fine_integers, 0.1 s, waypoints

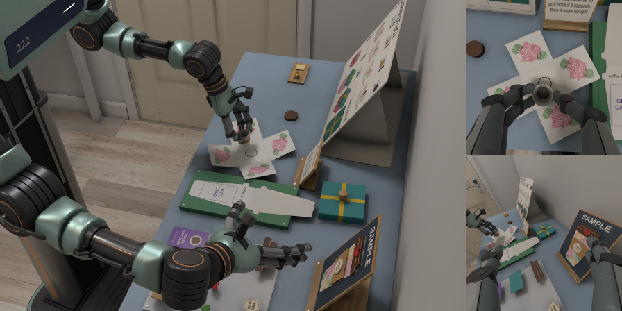R 621 -110 993, 21 88 -44, 95 -29 -13, 126, tips 0 -75 146, 12 74 147, -12 74 147. L 383 277 825, 36 5 -93, 14 -99 0, 24, tips 0 20 145, 12 -22 147, -12 -20 146. Base. Camera 873 -691 1795, -34 63 -69, 91 42 -6
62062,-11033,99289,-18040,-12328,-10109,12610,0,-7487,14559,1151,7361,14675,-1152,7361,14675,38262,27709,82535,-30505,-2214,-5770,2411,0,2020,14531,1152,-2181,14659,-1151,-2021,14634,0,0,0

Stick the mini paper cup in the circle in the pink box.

62073,-10863,99288,-18043,-12338,-10114,12610,0,-7487,14559,1152,7360,14675,-1151,7360,14675,38299,27322,82428,-30544,-2159,-5754,913,0,1431,14355,1151,-1696,14550,-1152,-1553,14518,0,0,0
